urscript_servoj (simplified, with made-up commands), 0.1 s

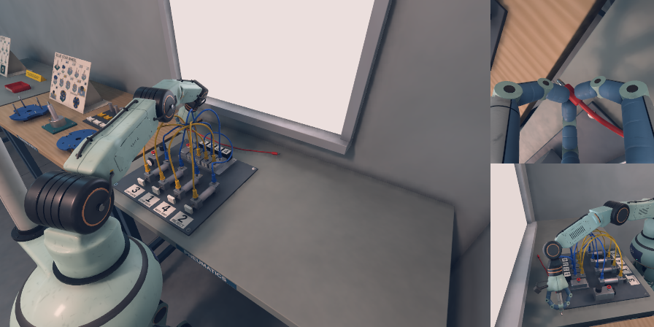R joints -22 70 35 29 63 94, 632 389 49, -4 49 -87, 8 -87 -49, 10, tips 0 -12 129, 12 5 132, -13 3 132. Torso joints 303. Base. Camera -125 -522 693, 65 46 -60, 57 -82 -1
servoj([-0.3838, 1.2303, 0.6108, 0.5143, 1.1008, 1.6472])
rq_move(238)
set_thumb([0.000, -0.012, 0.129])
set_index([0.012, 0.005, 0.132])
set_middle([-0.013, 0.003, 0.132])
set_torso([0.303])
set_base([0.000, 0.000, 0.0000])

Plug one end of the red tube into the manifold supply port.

servoj([-0.4200, 1.2035, 0.5692, 0.3375, 1.1815, 1.7563])
rq_move(255)
set_index([0.000, 0.002, 0.124])
set_middle([0.000, 0.000, 0.123])
